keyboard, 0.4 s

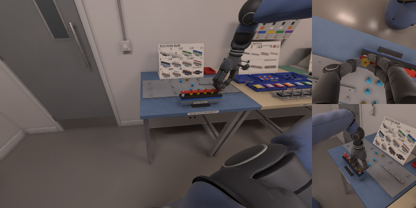R 401 321 571, 0 100 0, -94 0 -35, 15, tips 0 -19 176, 15 18 178, -15 19 178. Base. Camera 428, 0 63 78, 100 0 0

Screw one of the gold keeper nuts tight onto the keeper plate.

> a1 f1 s3 e39 x15
